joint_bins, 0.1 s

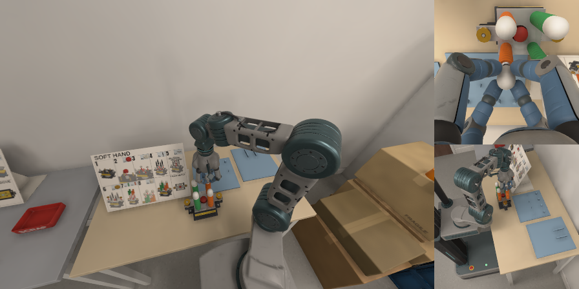R joints 27 -73 -9 119 0 71 -1, 399 126 224, 0 0 -100, 68 74 1, 22, tips 0 -21 157, 20 0 159, 0 20 158, -20 0 159. Torso joints 589. Base. Camera 23 149 748, 74 -13 -67, -17 -99 0

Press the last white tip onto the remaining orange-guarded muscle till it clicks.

128 128 128 128 128 128 128 7 128 132 125 121 128 123 128 122 124 135 128 123 128 128 128 128
